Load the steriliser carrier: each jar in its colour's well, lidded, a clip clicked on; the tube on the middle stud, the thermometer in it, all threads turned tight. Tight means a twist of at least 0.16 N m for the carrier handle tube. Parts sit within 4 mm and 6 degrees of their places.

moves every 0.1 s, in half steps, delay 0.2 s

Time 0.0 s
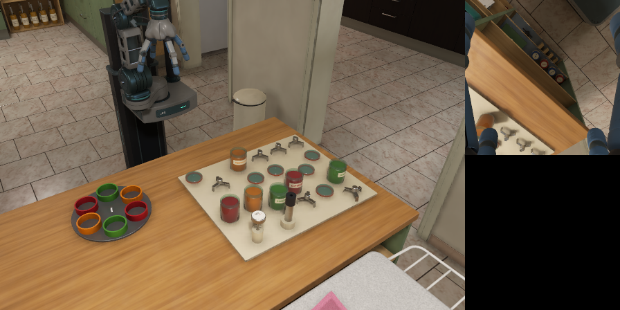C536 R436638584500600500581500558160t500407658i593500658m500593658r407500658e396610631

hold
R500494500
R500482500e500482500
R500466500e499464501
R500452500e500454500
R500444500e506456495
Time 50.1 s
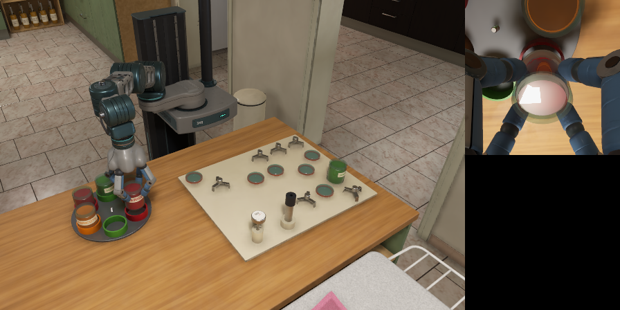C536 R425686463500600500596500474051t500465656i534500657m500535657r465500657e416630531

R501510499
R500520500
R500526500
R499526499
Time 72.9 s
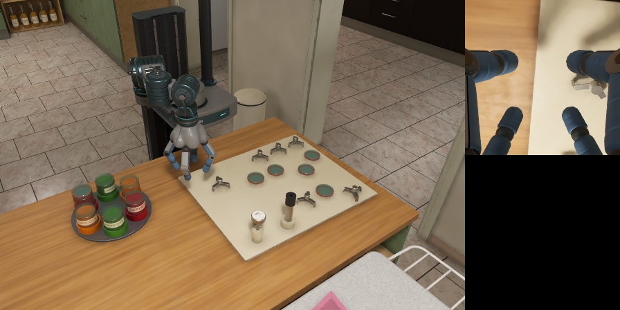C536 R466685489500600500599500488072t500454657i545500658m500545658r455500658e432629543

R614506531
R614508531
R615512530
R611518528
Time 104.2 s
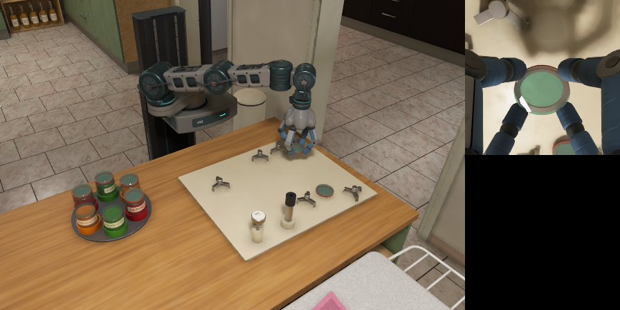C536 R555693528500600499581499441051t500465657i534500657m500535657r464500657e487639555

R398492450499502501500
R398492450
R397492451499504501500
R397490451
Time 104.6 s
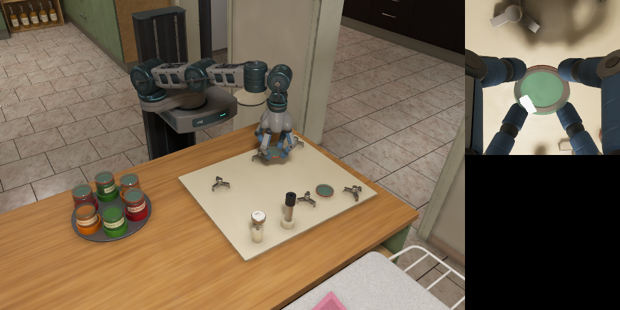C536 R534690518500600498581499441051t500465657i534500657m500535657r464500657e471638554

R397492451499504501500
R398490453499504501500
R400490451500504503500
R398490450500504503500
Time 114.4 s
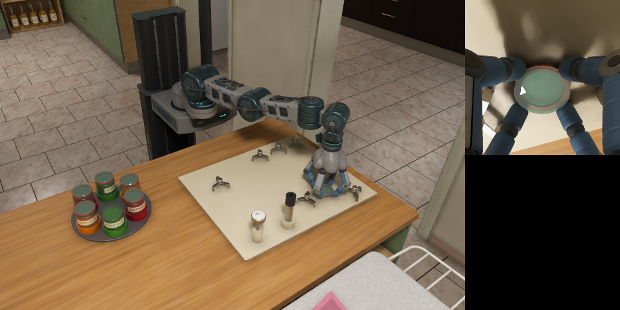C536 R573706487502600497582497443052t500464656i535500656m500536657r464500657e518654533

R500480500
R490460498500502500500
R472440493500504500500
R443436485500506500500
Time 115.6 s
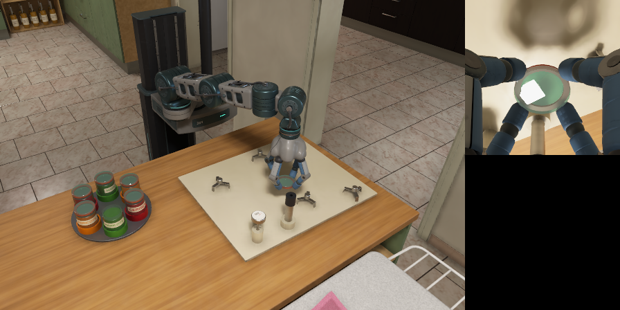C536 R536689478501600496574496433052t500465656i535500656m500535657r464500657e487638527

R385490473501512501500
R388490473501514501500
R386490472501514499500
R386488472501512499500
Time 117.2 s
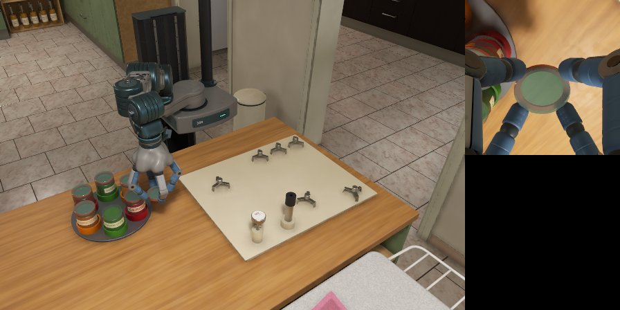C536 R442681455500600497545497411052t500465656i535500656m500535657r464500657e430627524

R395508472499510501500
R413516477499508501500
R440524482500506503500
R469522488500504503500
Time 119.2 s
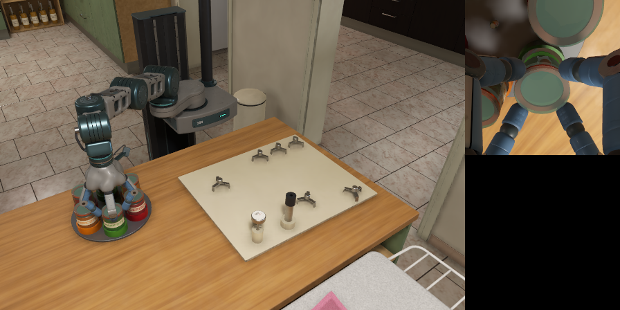C536 R413690448499600497536497407053t500464656i536500656m500536657r463500657e419637518

hold
Ri503500500m500503500
Rt500498501i503500501m500503501r498500501
Rt500498501m500502500
Rt500498501i502500501m500502500
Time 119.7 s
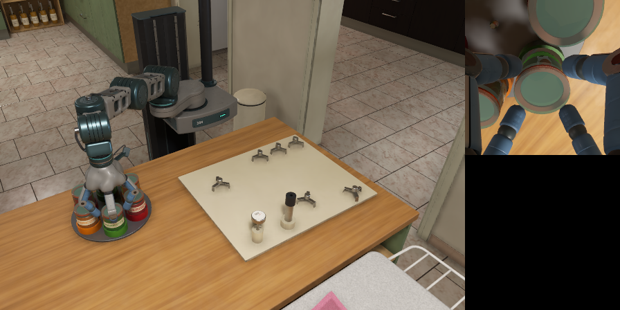C536 R413690448499600497536497407062t500460656i540500656m500541657r459500657e419637518

Rr499500500
Ri501500500
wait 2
R503482503
R512466508499498499500t500506500i494500500m500495500r506500500
R540464525499494499500t500512500i488500500m500489500r512500500
R569474545500490500500t500512500i488500500m500489500r512500500
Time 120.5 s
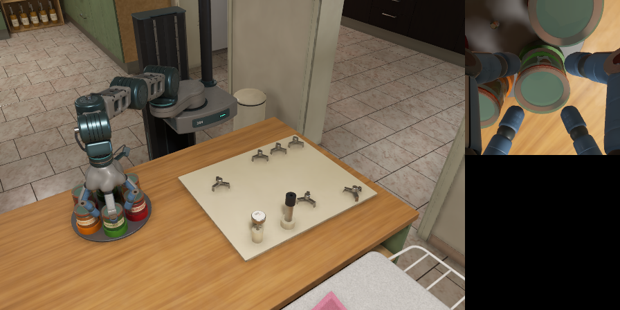C536 R413689448499600497536497407066t500458657i543500657m500543657r457500657e419636519

R587486558503484500500t500511500i488500500m500489500r512500500
R597492563503480500500t500505500i495500500m500495500r505500500
R602498563503478497500t500503500i496500500m500496500r505500500
R601502564503476497500t500502499i497500499m500498499r503500499
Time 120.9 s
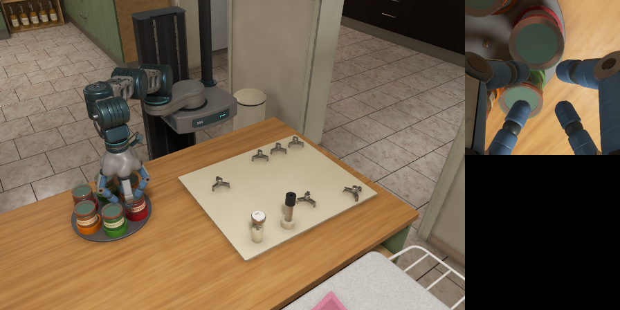C536 R425683455499600496542497409042t500471657i530500657m500532657r470500657e419631524

R601504564504474499500t500506497i490500496m500491496r510500496
R601504564504474499500t500502499i496500499m500497499r504500499
R600504563504474499500t500506498i490500496m500490497r510500496
R600504563504474499500t500510496i486500493m500485494r515500493
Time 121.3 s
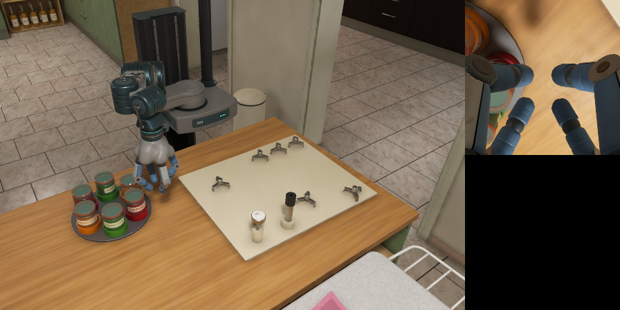C536 R444683467499600496555497416035t500474657i526500657m500528657r474500657e425630532

R601506562504472499500t500496502i505500502m500503502r494500502
R601508562504472499500m500508504
R595508561503472500500
R590510558503472500500
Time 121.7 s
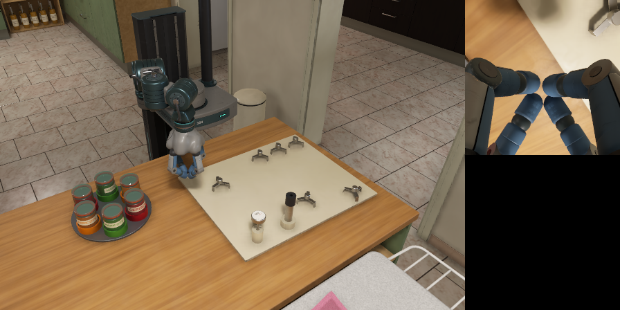C536 R464684479500600498570499428013t500483653i513500652m500515652r487500652e434629537

R572514545503478500500r498500501
R550516530501486499500
R524512514
hold
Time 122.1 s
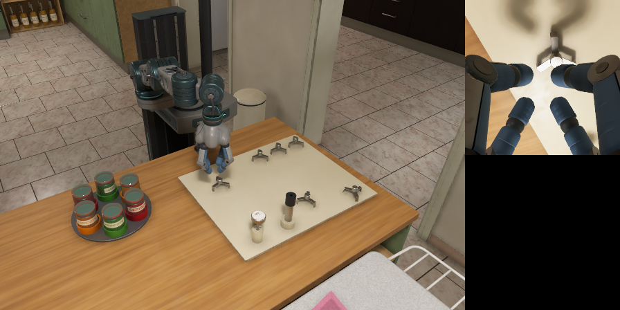C536 R484686492500600499582500443032t500474657i525500657m500525657r474500657e444630541

R500500500
hold
hold
R499524501
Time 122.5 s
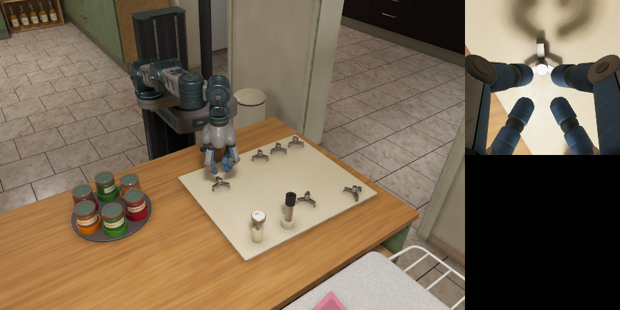C536 R488688494500600500585500447033t500474657i525500657m500526657r474500657e445632541

R497546503
R497558503
R500552500t500506500i495500500m500495500r506500500
R501540501t500512500i489500500m500489500r512500500
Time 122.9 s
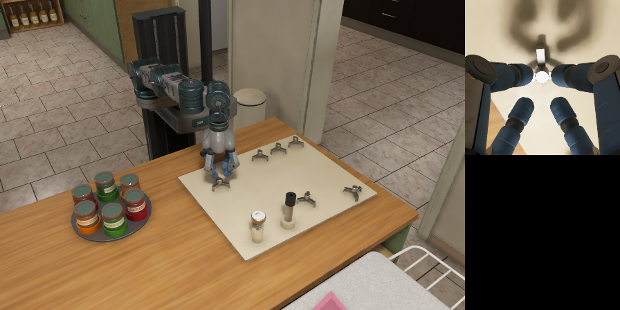C536 R488692495500600500585500447033t500474657i525500657m500526657r474500657e445636541

R500524500t500511500i489500500m500489500r512500500
Rt500505498i493500497m500492497r508500497
R500502500t500510494i484500491m500483491r517500491
Rt500517489i475500483m500473482r526500482
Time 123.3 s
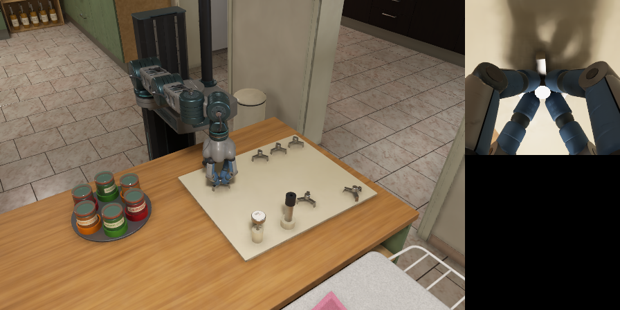C536 R488701495500600500585500447015t500484658i517500657m500517658r483500658e445645541

Rt500518489i473500482m500471481r528500481
Ri473500482r528500481
R500494500m500471481
R500482500
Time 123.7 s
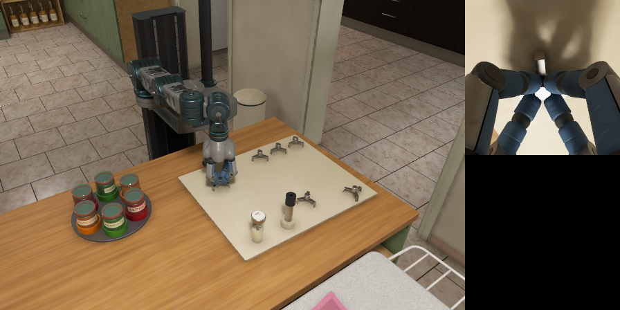C536 R488701495500600500585500447012t500485656i515500656m500516656r485500656e445645541

R490464498
R478442494
R454432488
R431434482
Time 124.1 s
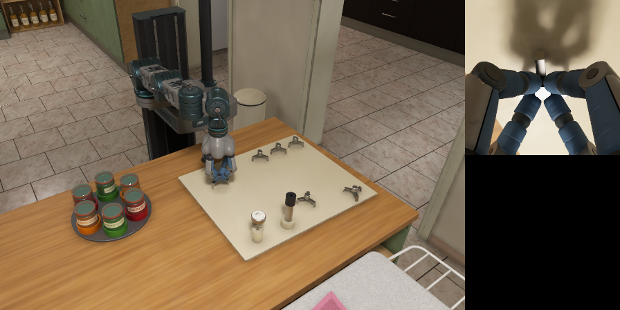C536 R487696494500600500585500447012t500485656i515500656m500516656r485500656e445641541

R413444477
R403458475
R399470474
R396478474
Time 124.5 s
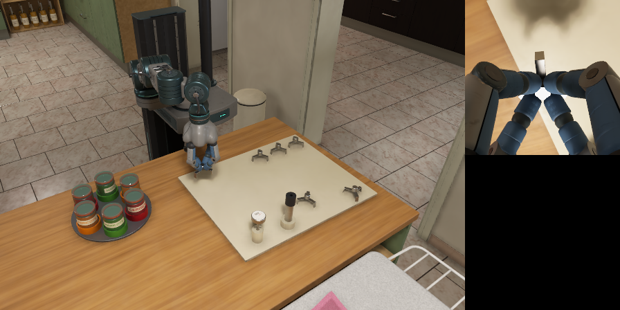C536 R474684491500600499585499447011t500485656i515500656m500516656r485500656e437628542

R395482472
R395486472
R395488472
R396488474
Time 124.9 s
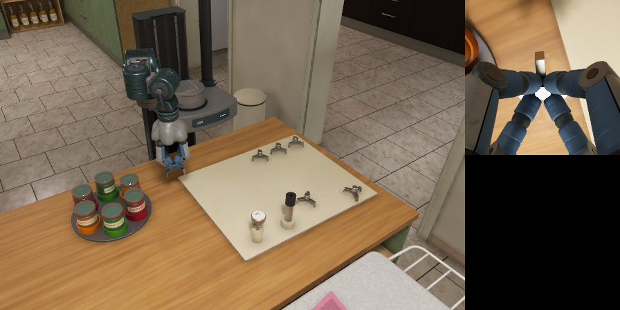C536 R450679485501600500585499447011t500485656i515500656m500516656r485500656e425623542

R396488474
R395488472
R395488472
R395488472
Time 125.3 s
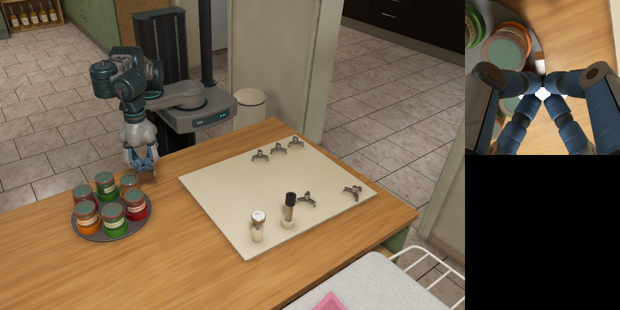C536 R431676480501600500585499447011t500485656i515500656m500516656r485500656e415620540

R393492474
R393494471
R396498471
R402506474
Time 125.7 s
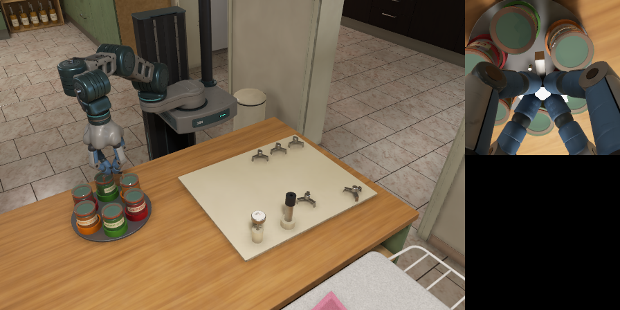C536 R406674474501600500585499447011t500485656i515500656m500516656r485500656e407618538

R420514479
R445524482
R472520488m500471480
R488512492
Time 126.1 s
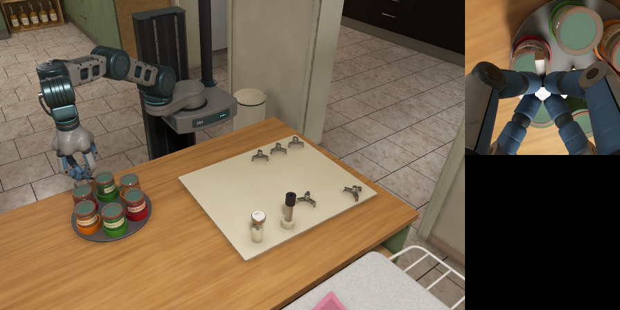C536 R388677470502600501585499447011t500485656i515500656m500516656r485500656e403619534

R497502497
hold
hold
R500508500
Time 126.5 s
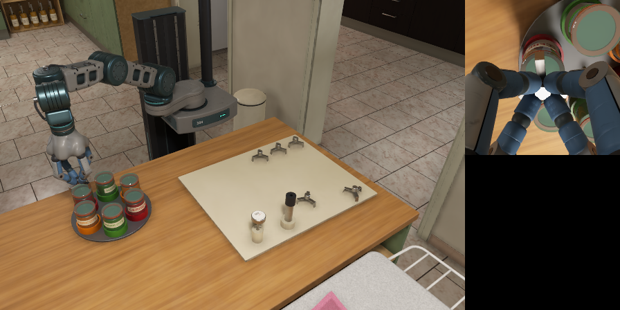C536 R385679469501600500585500447011t500485656i515500656m500516656r485500656e401622533

R500516500
R499524499
R500528500
R500530500
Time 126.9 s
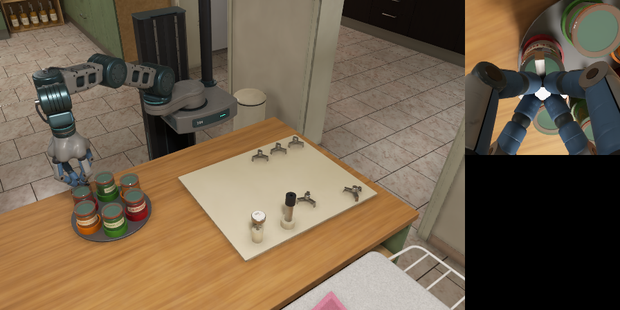C536 R385681468500600500585500447011t500485656i515500656m500516656r485500656e400624532

R499528501
R500524500
R501524501
R500526500
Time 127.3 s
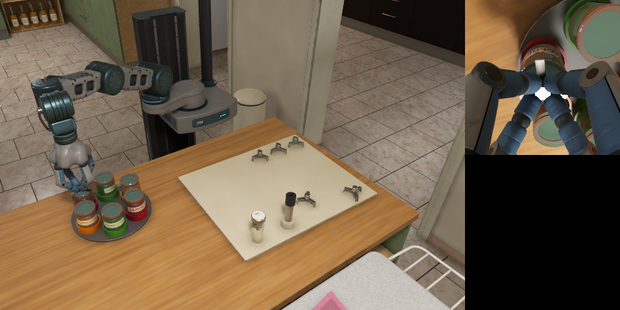C536 R385686468500600499585500447011t500485656i515500655m500516656r485500656e397630531

R500526500
hold
hold
R501514499
R501504499
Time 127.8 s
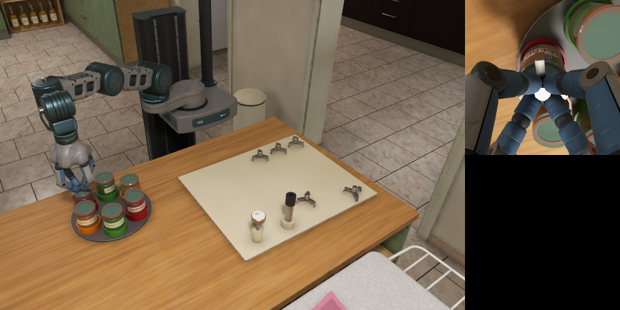C536 R385687469500600498585499447011t500485655i515500655m500515656r485500656e397631532

R500494500
R500486500
R500486500
hold
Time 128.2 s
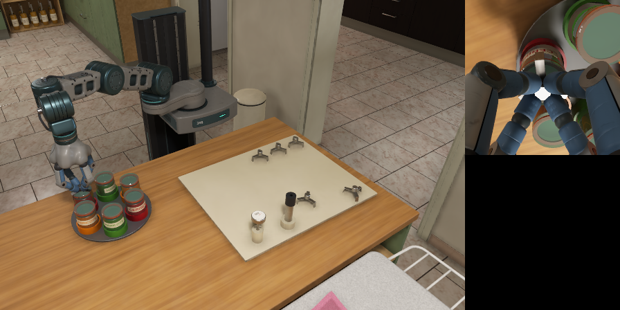C536 R385686469501600500585500447011t500485655i515500655m500516656r485500656e397630532

hold
hold
hold
R500504500
R500510500t500513493i479500488m500478487r522500487
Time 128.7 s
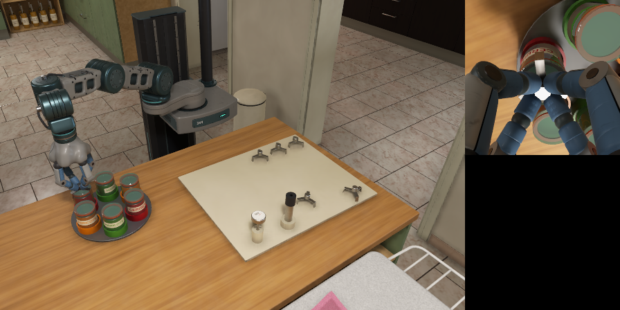C536 R385685468500600500585500447011t500485655i515500655m500516656r485500656e398629532

R500508500t500505498i493500496m500492496r508500496
R500502500t500499500i501500500m500501500r499500500
Rt500497500i503500500m500503500r497500500
Rt500495500i504500500m500505500r495500500
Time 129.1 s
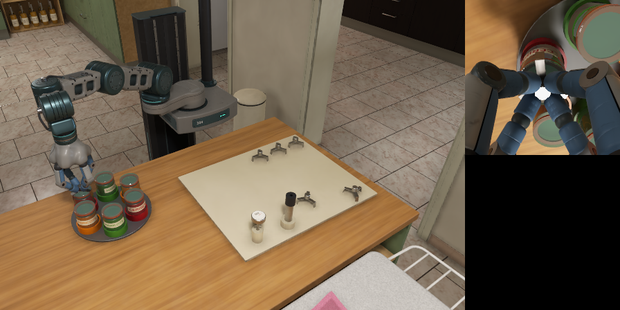C536 R385686468500600500585500447013t500484656i516500656m500517656r484500656e397630531

Rt500492500i507500500m500507500r492500500
Rt500493501i508500501r493500501
Ri505500501m500504501
R501492501t500498501m500502501
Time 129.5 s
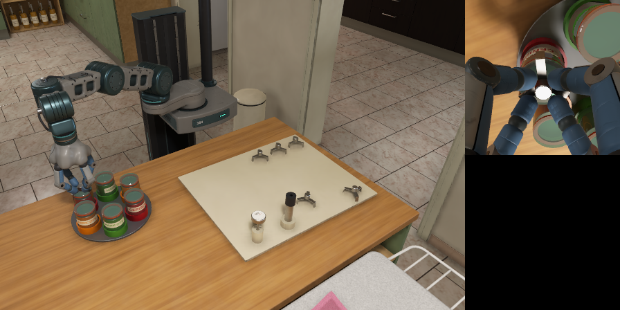C536 R385686468500600500585500447026t500477656i522500656m500522656r477500656e397630531

R506476503i501500501
R524466511
R554470526m500501500
R581480540
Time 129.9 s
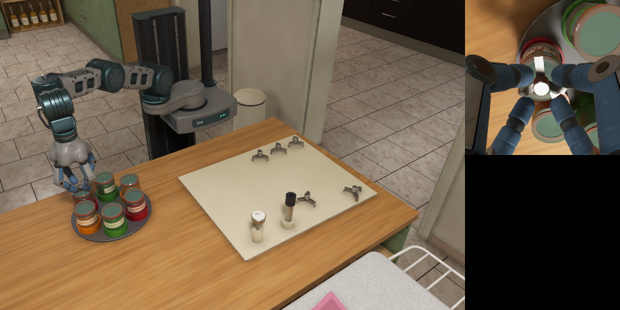C536 R386683469500600500585500447032t500474657i526500657m500525657r475500657e398628532

R593490547e516490540
R602496550501498499500e524492546
R603502552e531498545
R604504550e537498542
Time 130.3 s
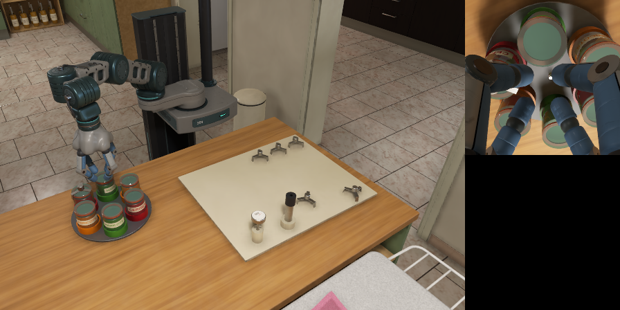C536 R402679476499600499585500447033t500474657i526500657m500526657r475500657e401624537

R603506549
R603506549
R603506549e545498537
R603506549
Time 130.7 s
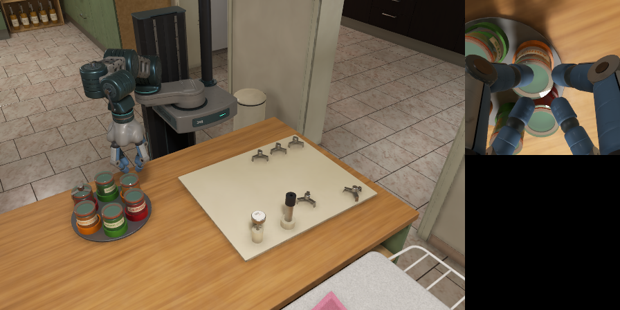C536 R423680487499600499585500447033t500474657i526500658m500526657r475500657e408624546

R603504552
R603504549501498499500
R602506547
R602506547
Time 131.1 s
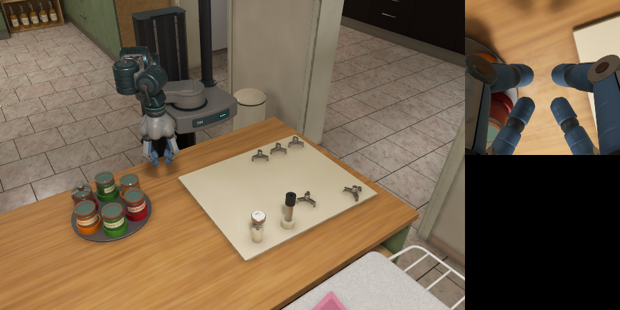C536 R442681495500600499585500447033t500474657i526500658m500526657r475500657e418625553

R602504547
R602504547
R600504549
R600506549501498499500
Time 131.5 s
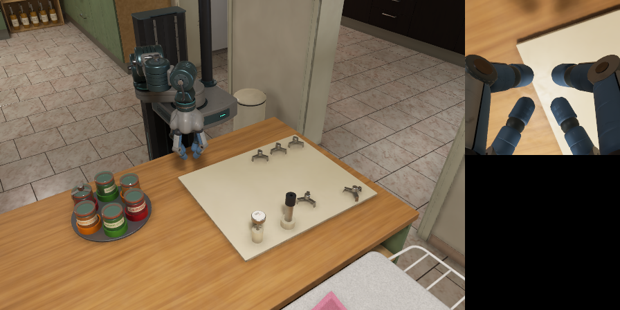C536 R466682506500600499585500448033t500474657i526500658m500526657r475500657e429626558

R600506549
R602504547
R602504547
R602506547
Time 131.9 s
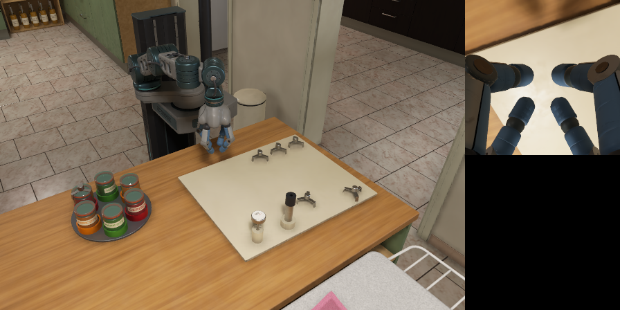C536 R487683517500600500586500448033t500474657i526500658m500526657r475500657e440627561

R600506549
R599508547
R595510546500498500500
R579514538
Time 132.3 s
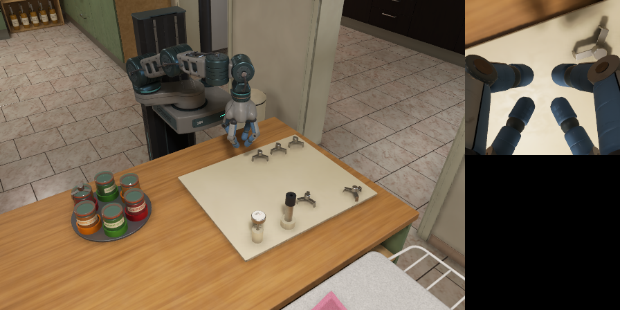C536 R508684527500600500586500448033t500474657i526500658m500526657r475500657e452628563

R558516528
R533512515
R514506506
hold
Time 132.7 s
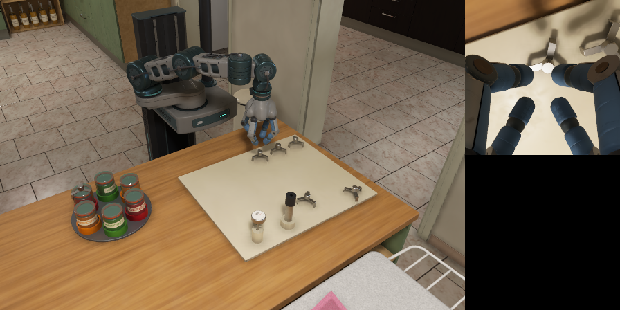C536 R522687533499600501586501449033t500474657i526500658m500526657r475500657e462630563

hold
hold
R499522501
R499546501
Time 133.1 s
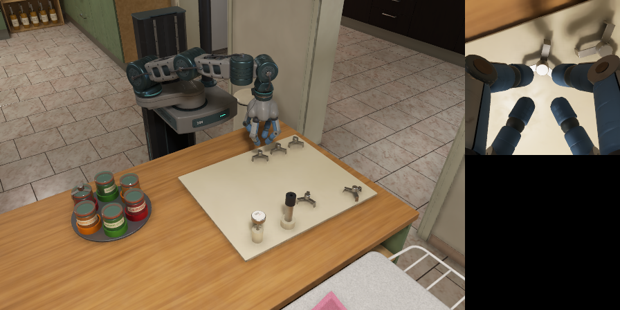C536 R523688534500600500586500449033t500474657i526500658m500526657r475500657e463631563

R499558501
R500554500t500505500i494500500m500494500r505500500
R500540500t500511500i488500500m500488500r511500500
R500524500t500511500m500488500r511500500
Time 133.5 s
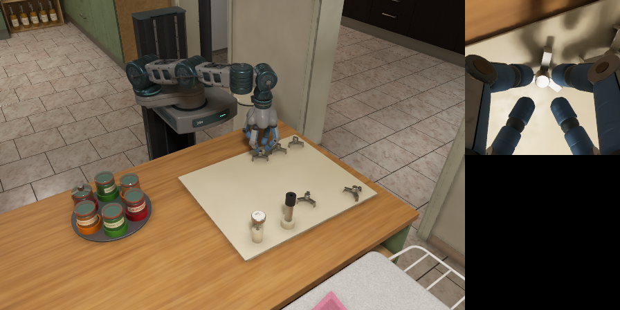C536 R523696534500600500586500449033t500474657i526500658m500526657r475500657e464639563

Rt500505498i491500497m500492497r508500497
Rt500511494i482500490m500483490r518500490
Rt500517489i473500482m500473482r527500482
Rt500519489i471500480m500471481r529500481
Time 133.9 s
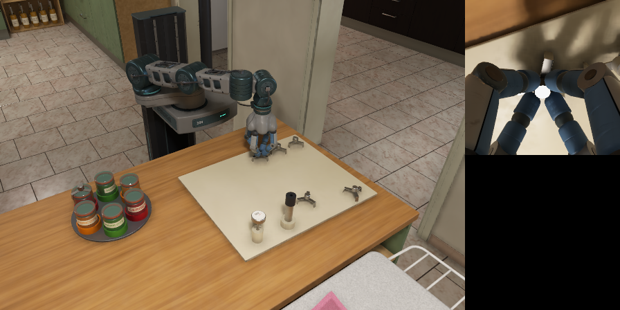C536 R523701534500600500586500449014t500483657i516500657m500517657r483500657e464644563

hold
R497494500
R492484497
R471474489
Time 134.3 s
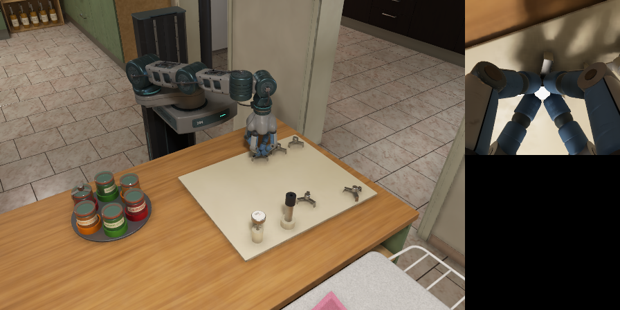C536 R523701534500600500586500449011t500485656i515500656m500515656r485500656e464644563

R443466477
R418466467
R402468460500500500500
R395472458
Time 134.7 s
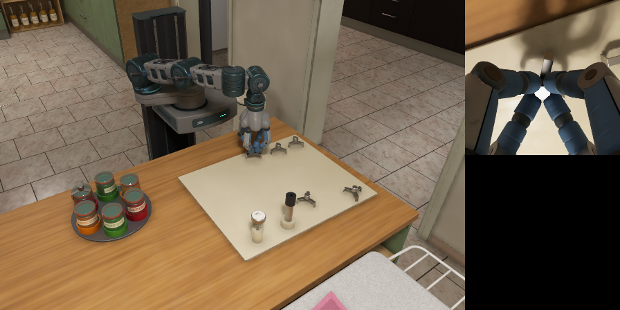C536 R517696532500600500586500449011t500485656i515500656m500515656r485500656e460640564

R391476457
R391478457
R391480457
R391480457
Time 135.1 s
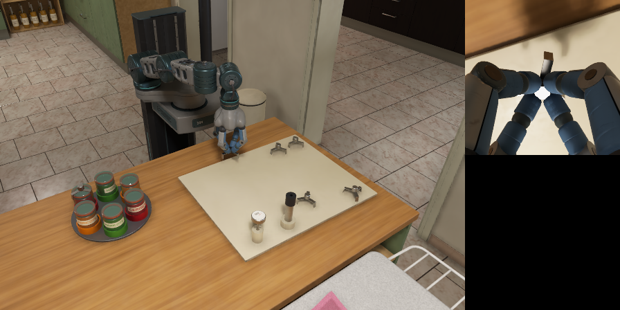C536 R493690522500600500586499449011t500485656i515500656m500515656r485500656e447634564

R391480457
R393478458
R394478457
R394480457
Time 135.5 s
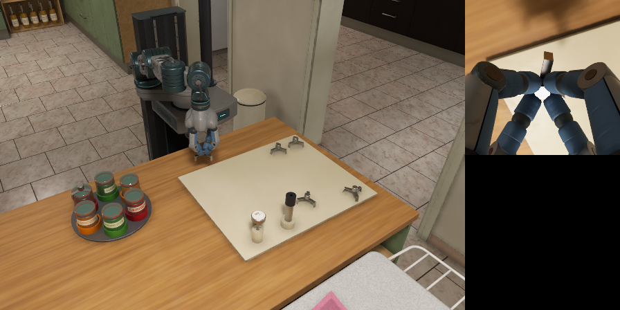C536 R471685513500600500586500449011t500485656i515500656m500515656r485500656e435630563

R393480455
R391480457
R393478458
R393480458
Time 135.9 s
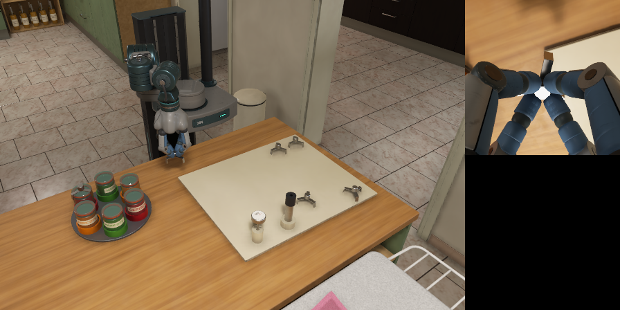C536 R448681504500600500586500449011t500485656i515500656m500515656r485500656e422625560

R391478457
R391480457
R394484457
R394490457499500501500
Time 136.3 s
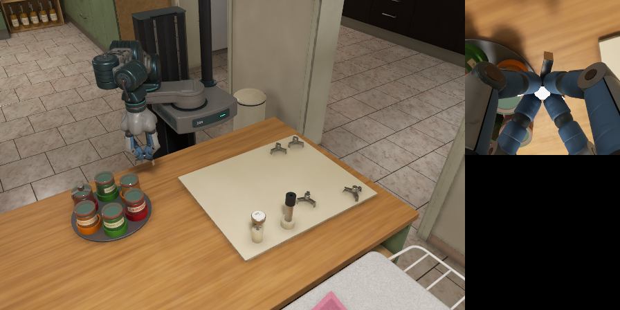C536 R426677495501600501586500449011t500485656i515500656m500515656r485500656e411621555

R395498458
R412508464
R440520477
R468522486
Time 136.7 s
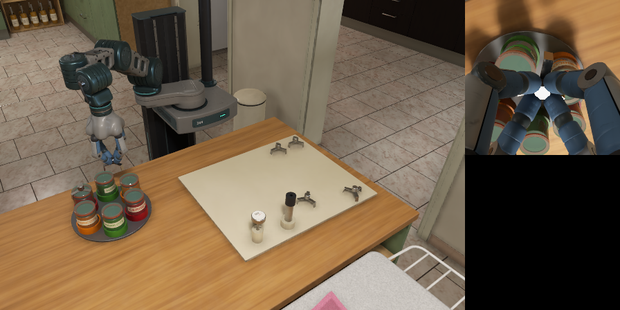C536 R404676487501600501586500450011t500485656i515500656m500515656r485500656e402618550

hold
hold
hold
R500500500t500517490r529499481
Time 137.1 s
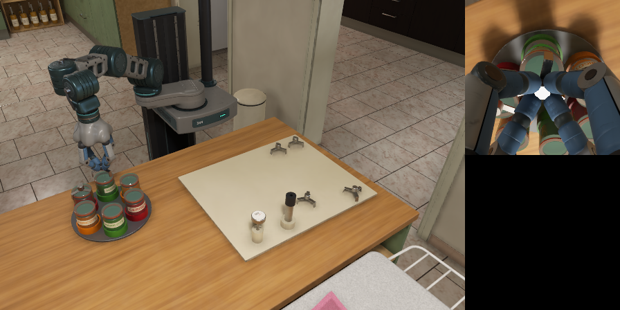C536 R398679484500600500586500449011t500485656i515500656m500515656r485500656e398622547

R500502500
R499508499
R499516499
R499526499
